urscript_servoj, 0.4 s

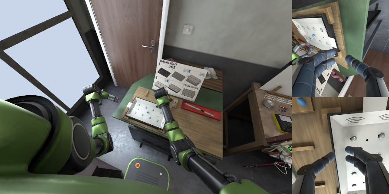R joints -31 24 75 -23 -69 -141, 595 49 918, -5 0 -100, -99 9 5, 22, tips 0 -20 145, 12 19 147, -12 19 146. L joints 38 9 98 15 -86 -131, 513 405 958, 29 -63 -72, 33 77 -54, 22, tips 0 20 145, 12 -19 147, -12 -19 147. Torso joints 714. Base. Camera 104 23 1710, 55 17 -82, 29 -96 0
servoj([-0.5470, 0.4153, 1.3150, -0.4004, -1.2086, -2.4635]) # right
rq_move(211) # right
set_thumb([0.000, -0.020, 0.145]) # right
set_index([0.012, 0.019, 0.147]) # right
set_middle([-0.012, 0.019, 0.146]) # right
servoj([0.6699, 0.1587, 1.7137, 0.2680, -1.4997, -2.2866]) # left
rq_move(211) # left
set_thumb([0.000, 0.020, 0.145]) # left
set_index([0.012, -0.019, 0.147]) # left
set_middle([-0.012, -0.019, 0.147]) # left
set_torso([0.714])
set_base([0.000, 0.000, 0.0000])

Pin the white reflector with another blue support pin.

servoj([-0.3385, 0.4783, 1.2074, -0.3106, -1.0615, -2.6494]) # right
rq_move(210) # right
set_thumb([0.000, -0.021, 0.145]) # right
set_index([0.012, -0.019, 0.146]) # left
